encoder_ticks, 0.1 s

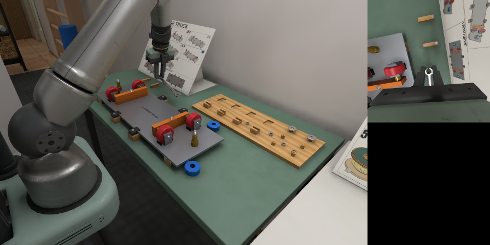R joints -1 44 46 89 -28 54 -34, 531 332 56, 1 17 -99, 100 -8 0, 18. Torso joints 477. Base. Camera 27 -465 423, 53 65 -55, 78 -62 1
2034,2545,2568,3057,1733,2663,1665,18,477,0,0,2048

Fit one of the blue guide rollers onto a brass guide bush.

1942,2590,2551,2969,1707,2723,1660,11,477,0,0,2048
